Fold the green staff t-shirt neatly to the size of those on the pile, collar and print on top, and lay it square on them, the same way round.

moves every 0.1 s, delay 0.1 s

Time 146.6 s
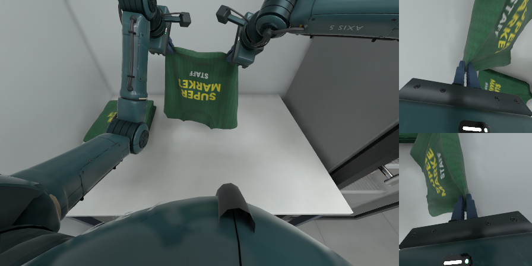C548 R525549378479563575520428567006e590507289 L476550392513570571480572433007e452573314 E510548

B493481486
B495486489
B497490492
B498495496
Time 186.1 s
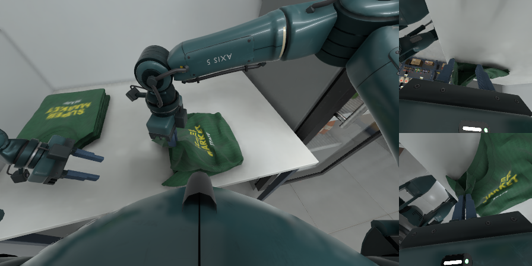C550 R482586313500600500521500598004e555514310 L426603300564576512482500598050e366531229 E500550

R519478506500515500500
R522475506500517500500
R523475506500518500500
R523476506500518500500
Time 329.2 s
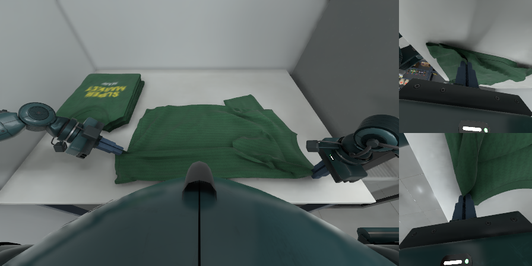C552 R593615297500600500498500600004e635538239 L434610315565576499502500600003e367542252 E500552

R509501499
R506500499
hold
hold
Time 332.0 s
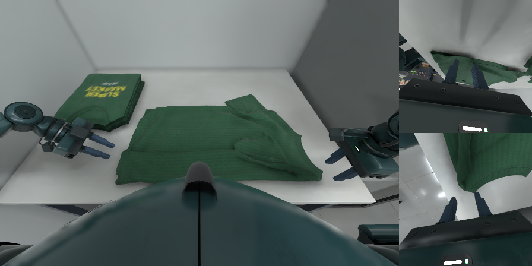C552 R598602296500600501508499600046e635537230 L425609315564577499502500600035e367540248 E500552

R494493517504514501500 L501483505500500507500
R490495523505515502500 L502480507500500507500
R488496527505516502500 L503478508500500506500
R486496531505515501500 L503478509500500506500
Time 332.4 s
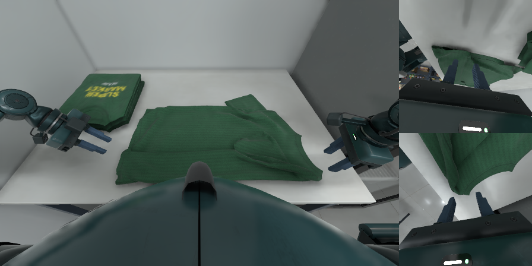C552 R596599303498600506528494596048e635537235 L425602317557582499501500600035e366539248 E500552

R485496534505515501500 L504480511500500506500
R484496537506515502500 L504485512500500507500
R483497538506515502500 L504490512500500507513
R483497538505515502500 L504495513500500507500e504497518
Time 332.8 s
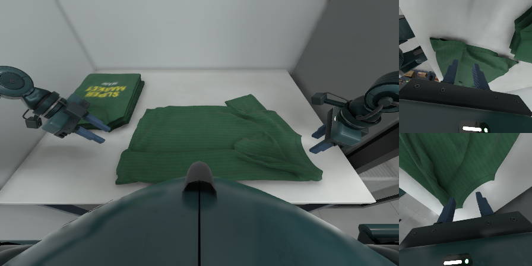C552 R589597317499599514549488586048e634536248 L426594321549587499501500600035e367539253 E500552

R483498538505516502500 L504499514500500506500
R484498538506516502500 L505501515500500507500
R486499536506515502500 L506501516500499507500
R487499533505514503500 L506501517500499507500
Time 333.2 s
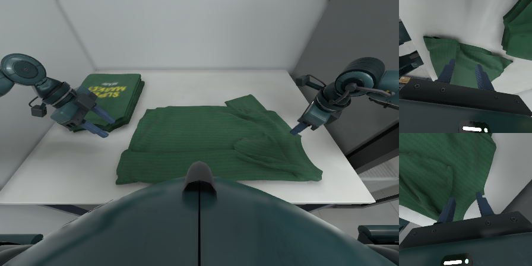C552 R582597334500598522568484571048e630536264 L428593327540592499501500600048e370539261 E500552

R488500533505514504500 L506501519500500507500
R488501533506514505500e488490522 L506502520500500507500e505500514
R488501534506514506500 L507502522500499507500e512498524
R488501534506514505500 L508503524500499507500e516498528
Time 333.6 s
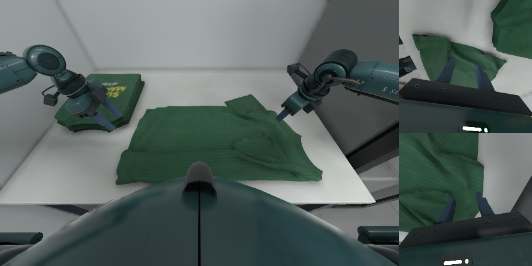C552 R577597348500596529583484554048e625535275 L431594335530595500500500600048e374539271 E500552

R489503533505513505500 L509503525500500507500e518498529
R489503534506513505500 L509504526500500507500
R489504534506514506500e484503520 L508505527500499507500
R489504535506514506500 L509505529501499507500
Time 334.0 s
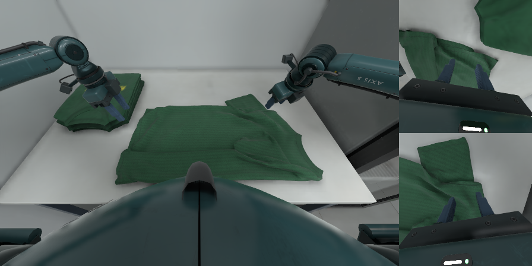C552 R572597363499593537593487535048e619535284 L435594345520598499500501600048e381537283 E500552

R489505535505514505500 L510506530501499507500
R489506535505514505500 L511507530500499507500
R490506534506513505500 L511508531500500507500
R491505532506512505500 L510508530500500507500
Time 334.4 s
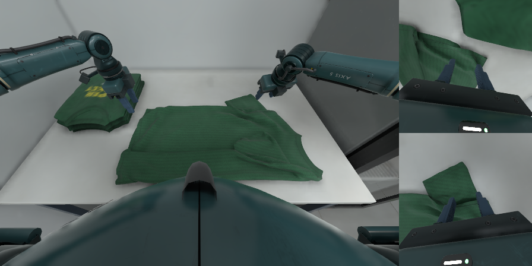C552 R567600378500590543599493514048e610537293 L439597358510600500498500600048e392538295 E500552

R493505527504510504500 L508508525501500506500
R494504521503508503500 L507506520501500504500
R496503514503506502500 L505504515501500503500
R498501507 L502502507
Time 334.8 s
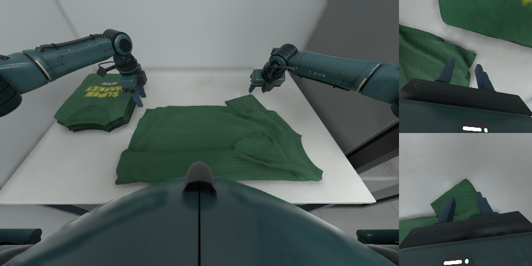C552 R563602390502587549600499498048e602541300 L443601369501600500499500600048e405539304 E500552

hold
hold
hold
R502507505 L500508502500500500492
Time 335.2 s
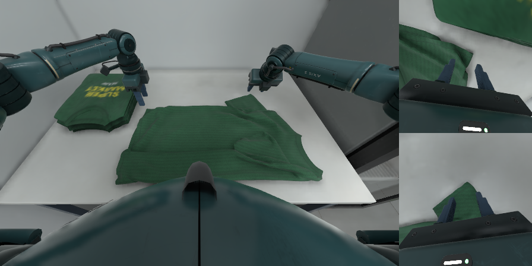C552 R563602391502587550600500495048e600541301 L443601371500600500498500600048e407539305 E500552

R503514511 L500517504
R503517513 L499520505500501500500
R503516511 L499518504
R503514509 L499516503500501500500
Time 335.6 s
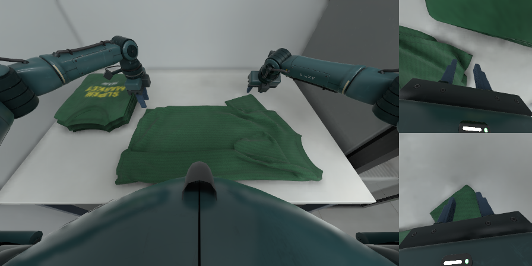C552 R564607395502587550600500495048e597544302 L443607372500600500499500600040e409542305 E500552

R502513508 L500516502500502500500e505504502
R502512506 L500514502
R501511504 L500513501500501500500
R501511502 L500512500
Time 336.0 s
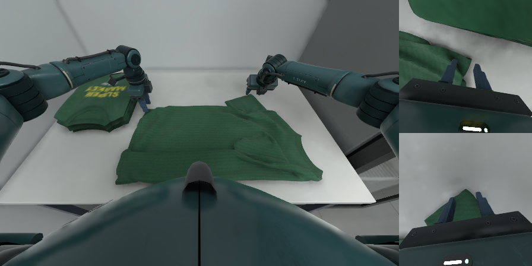C552 R565613398502587550600500496048e593547304 L443614373500600500501500600040e411544306 E500552

R499510501 L500510500
R500509500 L500509500
R500508500 L500508500
hold
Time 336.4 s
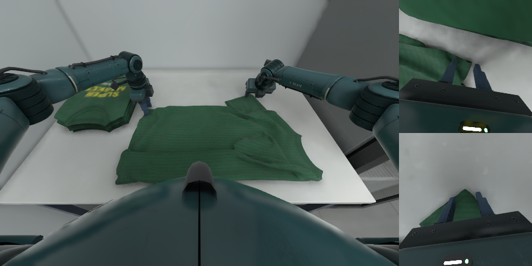C552 R565617399502587550600500495048e592550304 L443618373500600500501500600040e412547306 E500552

R501502500500500500497 L500502500
R501502501500500500490 L500502500500500500492
hold
R501502500
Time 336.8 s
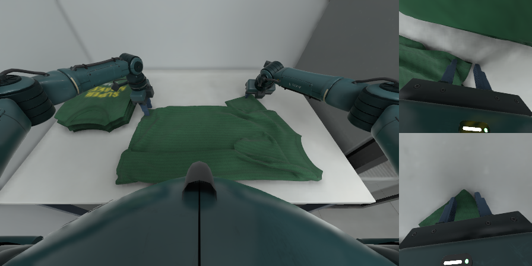C552 R565618399502586551600501496038e591550305 L443619373500600500501500600038e412547306 E500552

hold
hold
R501502500499501499490 L500502501500500500490
L500502501500500500490
hold
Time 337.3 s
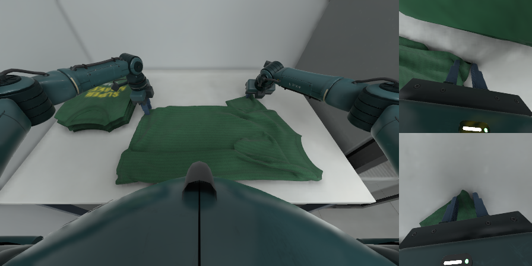C552 R565618399502586550600500495029e591550305 L443619373500600500501500600023e412547307 E500552

hold
R501502500500500500490 L500501501501500500492
hold
hold
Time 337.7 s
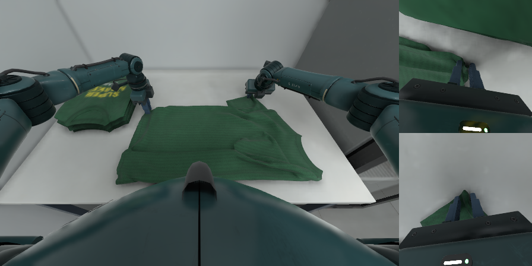C552 R565618399502586550600500495019e591550305 L443619373500600500502500600015e412547306 E500552

hold
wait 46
R501502500499500499491 L500502500500500501494
hold
R501502500500500500500 L500501501500500500500
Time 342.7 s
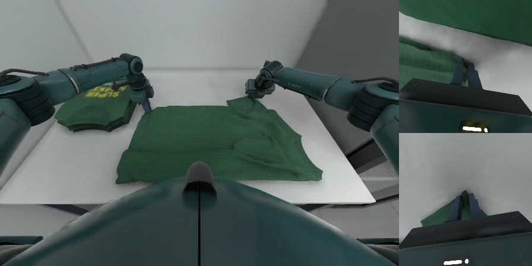C552 R565618399502587550600500495013e591550305 L443619373500600500502500600008e412547306 E500552

R501502500500500500497
hold
R501502500499500500504
R501502500500500500495 L500501500500500500495
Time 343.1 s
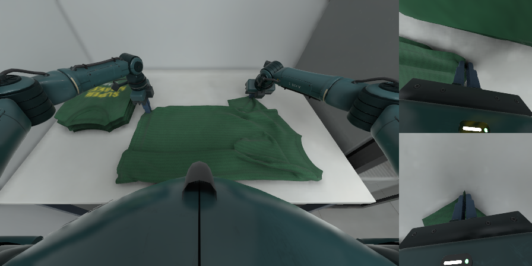C552 R565618399502586550600500495005e591550305 L443619373500600500502500600008e412547306 E500552

hold
R500501500 L500500500
hold
hold
hold
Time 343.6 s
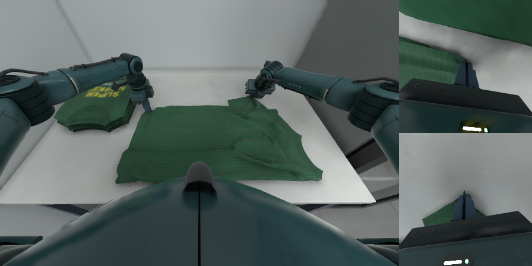C552 R565618399502586550600500495003e591550305 L443619373500600500502500600004e412547306 E500552

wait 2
R500497500 L499497501
R499492500 L497493501
R499484501 L495489500
R498479501 L494486500
R497476500 L493483500
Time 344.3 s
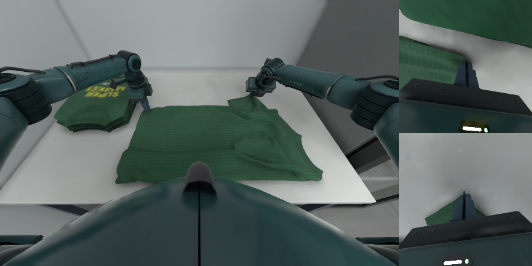C552 R565614399502586550600500495003e592548304 L442616373500600500502500600004e411546306 E500552

R496474500 L494481500
R496472500 L494481500
R497472500499500500500e501483501 L493483499
R497472498498500500500 L494484498
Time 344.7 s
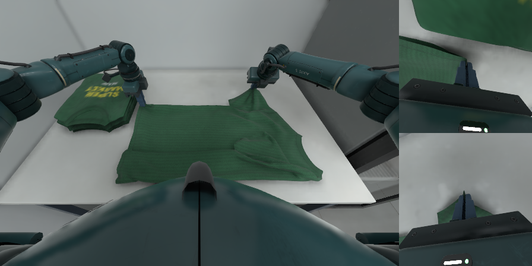C552 R563603399502586550600500495003e594543304 L439609373500600500502500600004e408543305 E500552

R497473495498500500500 L495485497
R497474488497500500500 L495486495e491490495
R496475481497500500500 L496487491
R495474476497500500500 L496488488
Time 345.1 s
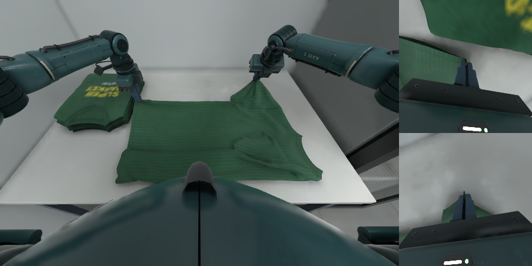C552 R562591397502588548600500495003e595536304 L437602372500600500502500600004e405539304 E500552

R496475474496500500500 L496488487
R497476473495500500500 L497491488
R498476473495500500500 L498492488
R498477473494500500500 L498493489
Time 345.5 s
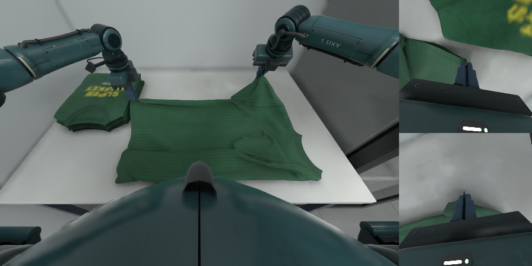C552 R560580386502590543600500495003e601530300 L435597367500600500502500600004e399536300 E500552

R499478473493500500500 L498494490
R499478473493500500500 L499495490
R499478473493500501500 L499496490
R500481474493500501500 L499496491
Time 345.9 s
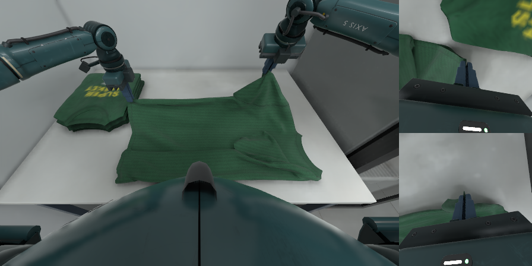C552 R560570374502594535600500495003e606525296 L434594362500600500502500600004e395535297 E500552

R501484477494500500500 L499497492
R500488483495500500500 L499499494
R500492487 L500500496
R500496493498500500500 L500500498
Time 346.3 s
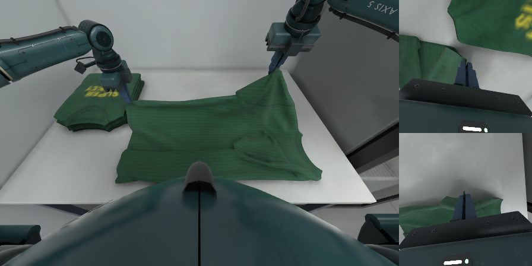C552 R560563365501596527600500495003e608522294 L434593359500600500502500600004e393535295 E500552

hold
hold
hold
hold
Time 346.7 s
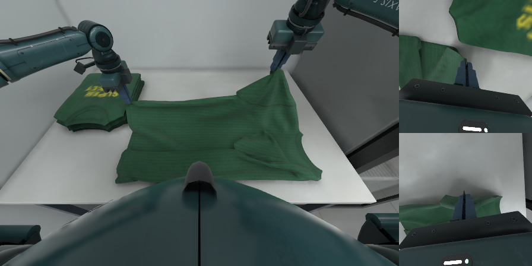C552 R560562363501597526600500495003e608522293 L434593358500600500502500600004e393535295 E500552

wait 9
R500502500 L500502500
R500505500 L500504500501500500500
R501509499 L500507500502500500500
R501511498 L500509500503500500500
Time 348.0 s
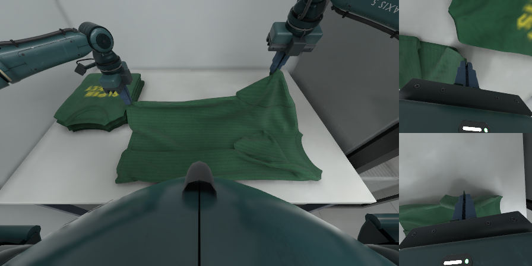C552 R560563363501597526600500495003e608522293 L434594358500600501502499600004e392535295 E500552

R500513496499500500500e503502498 L500510500503500500500
R500515494e503502498 L500510500503500500500
R500515493499500500500 L500509499504500499500
R500515491498500500500 L500508498505500500500
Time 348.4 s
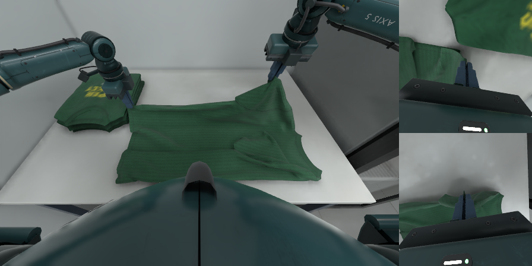C552 R560570361501597525600500495003e610524292 L434598358500600506502494600004e391537294 E500552

R500514486497500500500 L499507495506500500500
R500514480497500500500 L500506491507500500500
R501514474497500500500 L500504487507500499500
R501514470497500500500 L501503485507500499500e486499484
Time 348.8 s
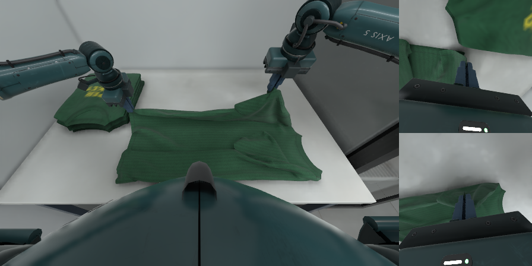C552 R560576354501598521600500495003e612526290 L434601356500599515502485599004e387538290 E500552

R500514469497500500500 L500504484506500499500e487497485
R500515469497500500500 L500505483506500499500e487501483
R500516469497500500500 L500505484507500500500e488502484
R499514471497500500500 L500504487507500500500e490500486
